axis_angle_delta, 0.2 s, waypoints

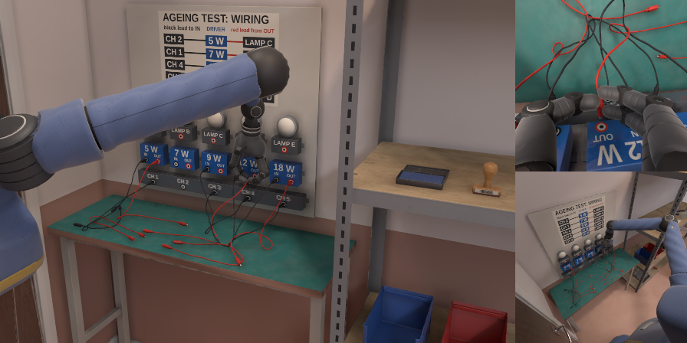R 858 -382 193, 8 12 -99, 8 99 12, 0, tips 0 -13 159, 15 4 160, -15 13 160. Base. Camera -706 -1167 817, 86 41 -32, 43 -90 0

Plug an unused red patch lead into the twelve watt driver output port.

position: 0.0 0.0 0.0; rotation: -0.51 -0.66 0.56 0.1; thumb: 0.0 0.9 -0.5; index: 0.0 -0.7 -0.3; middle: 0.0 -0.8 -0.4
base: 0.0 0.0 0.0
